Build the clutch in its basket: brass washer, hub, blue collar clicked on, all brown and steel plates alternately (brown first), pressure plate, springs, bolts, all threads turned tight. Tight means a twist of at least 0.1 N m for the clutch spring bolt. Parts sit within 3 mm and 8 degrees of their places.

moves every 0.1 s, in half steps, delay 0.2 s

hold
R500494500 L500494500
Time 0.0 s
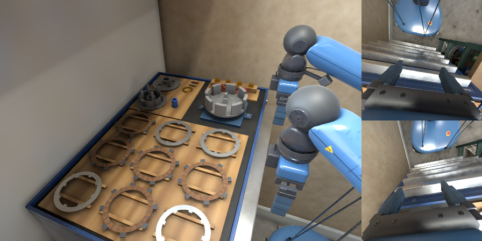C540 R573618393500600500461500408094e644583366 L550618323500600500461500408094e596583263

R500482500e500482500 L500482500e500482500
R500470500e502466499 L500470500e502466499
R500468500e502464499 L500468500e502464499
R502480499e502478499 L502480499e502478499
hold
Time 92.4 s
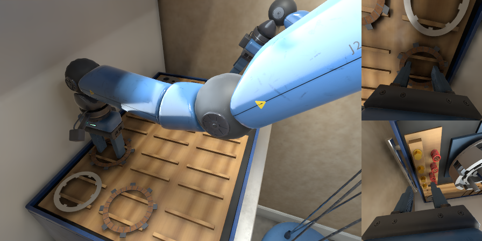C540 R544601437454587519461500408046e629577377 L446617359500600499408500539059e515553319

hold
hold
L503494500
L506486503
L515478507
L528472514
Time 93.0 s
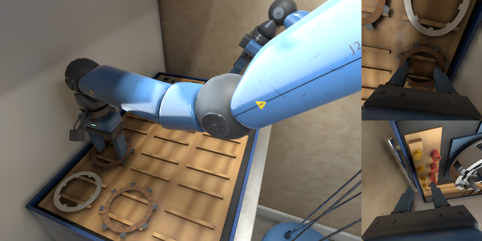C540 R544602437454587519461500408046e629577377 L447617359500600500408500539063e515553318

L549472525
L567472535
L583470542
L591470545
L593470546
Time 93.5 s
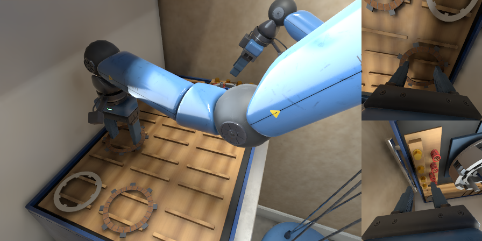C540 R544601437454587519461500408046e629577377 L459609365500600500408500539063e523558319

L593470546
L593470546504500501500
L593470546508500506500
L593470546510500507500
L593470546513500507500
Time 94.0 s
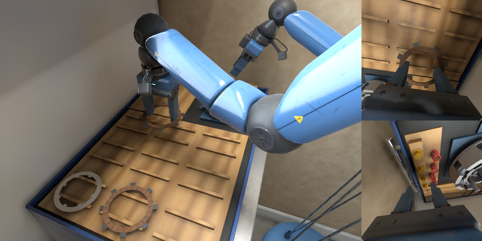C540 R544602437454587519461500408046e629577377 L484601378498600502408497539063e536565321

L591472548513500504500
L593474549510500502500
L593476549508500500500
L591480548510500499500
L583486542
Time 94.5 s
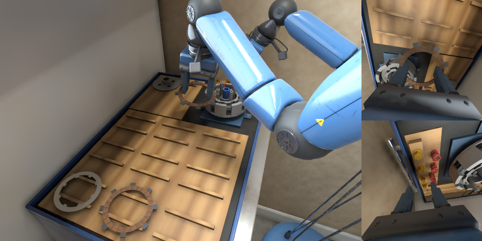C540 R544601437454587519461500408046e629577377 L510593391493599512408488538063e549569321

L573494535503500497500
L553510526499500496500
L534526517494500494500
L517536509489500494500
L507540504486502494500
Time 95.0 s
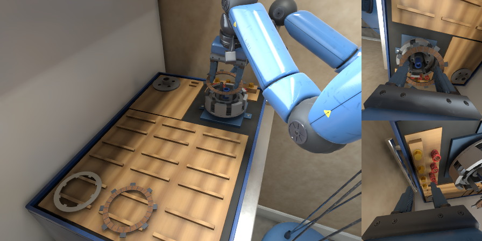C540 R544601437454587519461500408046e629577377 L529593401494599514408489538063e556569324

L501530501487502496500
L500516500490500496500
L501508499492500497500
L501504499492500497500
hold
